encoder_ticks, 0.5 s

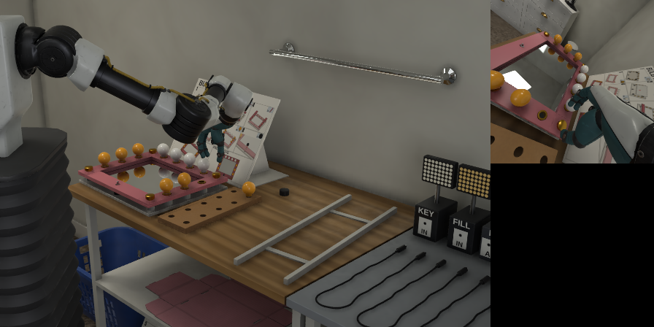R joints 9 57 82 86 -72 -55, 428 -492 117, 0 0 -100, 71 71 0, 49, tips 15 15 124, 24 78 125, 6 79 125, -10 40 66, -21 39 59. Torso joints 398. Base. Camera -1496 -664 779, 94 3 -34, 3 -100 -1
2155,2700,2983,3030,1231,1417,49,15,15,124,24,78,125,6,79,125,-10,40,66,-21,39,59,398,0,0,2048

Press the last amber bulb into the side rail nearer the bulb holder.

2073,2834,2791,3260,1237,1176,49,15,14,124,24,78,125,6,79,125,-10,40,66,-21,39,59,398,0,0,2048
